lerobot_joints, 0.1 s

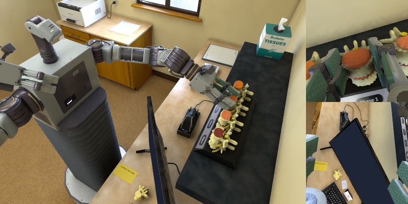R joints 98 72 -25 130 -50 90 -10, 283 -182 1528, 44 63 -64, 89 -19 42, 112. L joints 84 27 -54 87 -150 77 46, 798 125 1440, 92 -1 -39, 0 -100 1, 45. Torso joints 454. Camera 811 -440 1957, -34 59 -73, 87 49 -1
{"right_j1.pos": 98.1, "right_j2.pos": 72.0, "right_j3.pos": -25.1, "right_j4.pos": 129.6, "right_j5.pos": -50.2, "right_j6.pos": 90.2, "right_j7.pos": -10.1, "right_grip.pos": 100, "left_j1.pos": 84.3, "left_j2.pos": 26.5, "left_j3.pos": -53.5, "left_j4.pos": 86.9, "left_j5.pos": -149.5, "left_j6.pos": 77.1, "left_j7.pos": 45.9, "left_grip.pos": 40, "t1.pos": 454.3}

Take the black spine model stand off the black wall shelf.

{"right_j1.pos": 98.2, "right_j2.pos": 71.9, "right_j3.pos": -25.2, "right_j4.pos": 129.6, "right_j5.pos": -50.3, "right_j6.pos": 90.2, "right_j7.pos": -10.0, "right_grip.pos": 100, "left_j1.pos": 84.1, "left_j2.pos": 27.2, "left_j3.pos": -53.3, "left_j4.pos": 87.6, "left_j5.pos": -149.3, "left_j6.pos": 77.2, "left_j7.pos": 45.8, "left_grip.pos": 38, "t1.pos": 454.3}
